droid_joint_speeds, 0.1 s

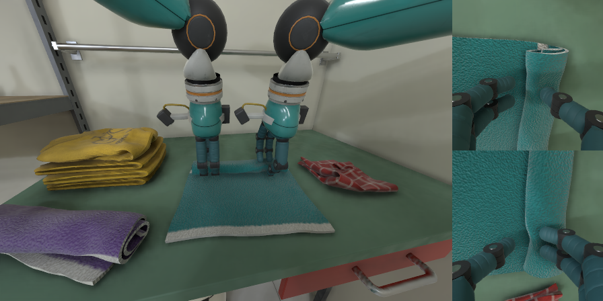R joints 87 47 -78 99 73 -76 68, 509 -96 902, 24 2 -97, 97 9 24, 27, tips 0 -23 145, 12 21 146, -12 21 146. L joints 109 36 -105 93 89 -59 -95, 508 36 903, 24 1 -97, 97 8 24, 27, tips 0 23 145, 12 -22 146, -12 -22 146. Torso joints 481. Base. Head 0 24. Camera 201 0 1070, 91 0 -41, 0 -100 0

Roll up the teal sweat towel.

[0.12, -0.14, 0.07, -0.41, 0.45, -0.25, -0.36, 0.76, 0.000, 0.000, 0.000, 0.000, 0.000, 0.000, 0.000, 0.000, 0.000, -0.03, 0.02, 0.14, -0.28, 0.42, -0.20, -0.47, 0.75, 0.000, 0.000, 0.000, 0.000, 0.000, 0.000, 0.000, 0.000, 0.000, 0.000, 0.000, 0.000, 0.00, 0.00, 0.00]
